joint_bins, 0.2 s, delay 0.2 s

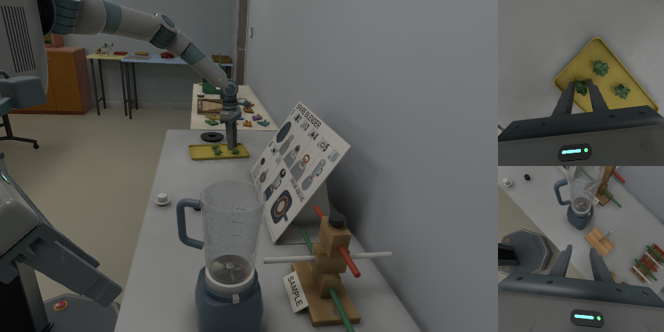R joints 104 80 -113 124 -85 52 -16, 512 -345 274, 28 41 -87, 83 -56 0, 44. L joints 66 77 -108 65 -71 46 -31, 456 751 19, 10 -2 -99, -21 -98 0, 33. Torso joints 788. Base. Camera 709 -596 550, -12 90 -42, 99 15 6

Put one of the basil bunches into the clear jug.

128 128 128 128 128 128 128 88 128 129 128 130 126 126 130 54 128 128 128 128
